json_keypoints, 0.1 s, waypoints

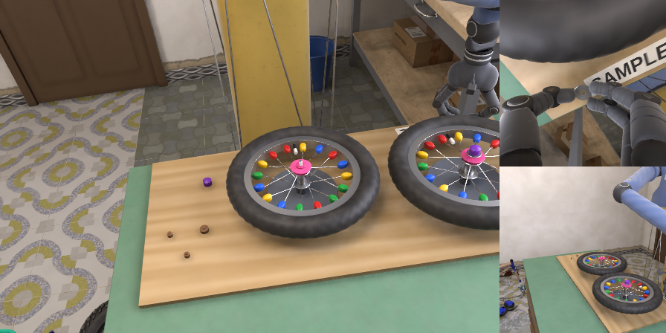R 535 368 32, 0 0 -100, -64 -77 0, 19, tips 0 -23 159, 15 19 160, -15 18 160. Camera 1359 -313 789, -74 9 -67, 22 97 -11
{"arm": {"points": [535.6, 368.0, 152.3, 547.6, 383.1, 32.3, 523.1, 353.4, 32.3], "thumb": [0.0, -22.6, 158.7], "index": [15.2, 18.8, 160.3], "middle": [-15.2, 18.2, 160.4]}}

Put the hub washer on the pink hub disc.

{"arm": {"points": [544.1, 315.2, 212.3, 551.4, 324.5, 92.3, 536.1, 306.1, 92.3], "thumb": [0.0, -18.0, 156.5], "index": [15.2, 15.1, 158.6], "middle": [-15.2, 14.5, 158.6]}}
